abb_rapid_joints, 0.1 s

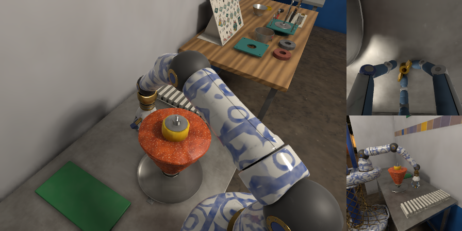R joints 26 72 -3 65 5 43 -3, 569 -271 14, 0 1 -100, 88 -48 0, 38, tips 0 -27 146, 23 14 146, -23 13 146. Torso joints 591. Base. Camera 182 244 767, 33 -63 -71, -85 -52 7
MoveAbsJ [26.4,72.3,-3.4,65.1,5.3,42.9,-2.8], vmax, fine, tool0;
g_MoveTo 37.6;
Set_thumb [0.0,-26.7,146.3];
Set_index [23.3,13.7,146.2];
Set_middle [-23.3,13.0,146.0];
Set_torso [591.0];
Set_base [0.0,0.0,0.0];

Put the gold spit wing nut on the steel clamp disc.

MoveAbsJ [26.4,72.5,-3.4,65.1,5.3,42.8,-2.8], vmax, fine, tool0;
g_MoveTo 31.3;
Set_thumb [0.0,-22.7,146.3];
Set_index [20.3,11.7,146.2];
Set_middle [-20.3,12.0,146.0];
Set_base [0.0,-0.1,0.0];
